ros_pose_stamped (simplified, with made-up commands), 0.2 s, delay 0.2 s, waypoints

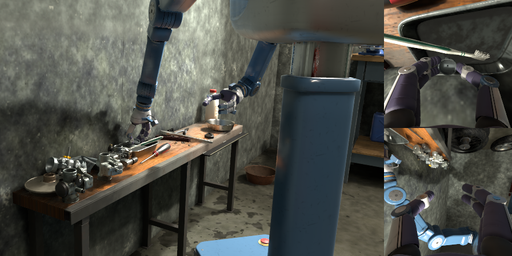R 459 44 213, -49 83 -27, -84 -53 -12, 53, tips 0 -36 146, 12 35 146, -12 34 146. L 638 301 41, 29 12 -95, -56 83 -7, 28, tips 0 24 145, 12 -21 146, -12 -22 146. Camera -862 554 460, 93 -30 -23, -30 -95 5
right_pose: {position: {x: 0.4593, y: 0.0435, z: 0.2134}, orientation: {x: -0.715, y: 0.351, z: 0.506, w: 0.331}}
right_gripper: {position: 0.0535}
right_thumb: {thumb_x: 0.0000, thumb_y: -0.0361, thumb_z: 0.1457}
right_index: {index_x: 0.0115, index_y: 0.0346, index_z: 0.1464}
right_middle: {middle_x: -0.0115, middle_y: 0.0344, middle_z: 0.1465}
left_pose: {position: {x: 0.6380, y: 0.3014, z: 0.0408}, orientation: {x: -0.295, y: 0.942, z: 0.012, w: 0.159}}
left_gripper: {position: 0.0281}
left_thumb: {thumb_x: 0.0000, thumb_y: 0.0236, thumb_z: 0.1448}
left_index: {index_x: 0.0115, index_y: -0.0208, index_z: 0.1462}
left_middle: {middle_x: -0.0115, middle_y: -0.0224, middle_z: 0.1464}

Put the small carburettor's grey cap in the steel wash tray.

right_pose: {position: {x: 0.4606, y: 0.0437, z: 0.2142}, orientation: {x: -0.716, y: 0.346, z: 0.505, w: 0.335}}
right_gripper: {position: 0.0537}
right_thumb: {thumb_x: 0.0000, thumb_y: -0.0360, thumb_z: 0.1458}
right_index: {index_x: 0.0115, index_y: 0.0350, index_z: 0.1464}
right_middle: {middle_x: -0.0115, middle_y: 0.0353, middle_z: 0.1464}
left_pose: {position: {x: 0.6380, y: 0.2995, z: 0.0248}, orientation: {x: -0.295, y: 0.942, z: 0.010, w: 0.160}}
left_gripper: {position: 0.0134}
left_thumb: {thumb_x: 0.0000, thumb_y: 0.0054, thumb_z: 0.1378}
left_index: {index_x: 0.0115, index_y: -0.0068, index_z: 0.1412}
left_middle: {middle_x: -0.0115, middle_y: -0.0065, middle_z: 0.1405}
